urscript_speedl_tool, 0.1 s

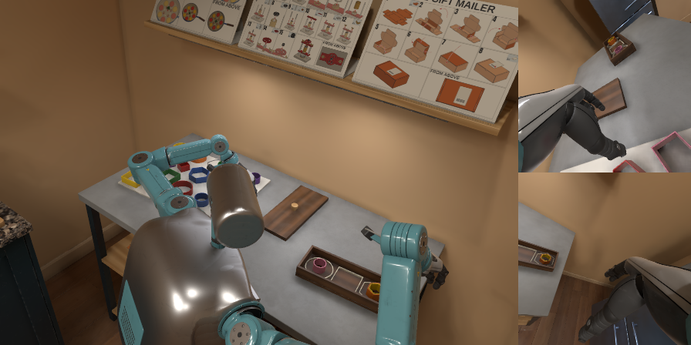R 377 720 637, 0 100 0, 89 0 45, 96, tips 15 -12 123, 21 106 124, 4 106 125. L -1 1008 1321, 0 100 0, -96 0 28, 50, tips 15 -2 125, 15 -91 125, 6 -43 74. Base. Camera 1110, 3 56 83, 100 -6 0

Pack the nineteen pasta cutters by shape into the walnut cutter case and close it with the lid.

speedl(in_tool([0.000, 0.000, 0.000, 0.00, 0.00, 0.00]), a=5) # right
rq_move(0) # right
set_thumb([0.000, 0.000, 0.000]) # right
set_index([0.000, 0.000, 0.000]) # right
set_middle([0.000, 0.000, 0.000]) # right
speedl(in_tool([-0.108, 0.185, 0.024, 0.01, -0.02, -0.04]), a=5) # left
rq_move(122) # left
set_thumb([0.000, 0.000, 0.000]) # left
set_index([0.000, 0.000, 0.000]) # left
set_middle([0.000, 0.000, 0.000]) # left
set_base([0.000, 0.000, 0.00])
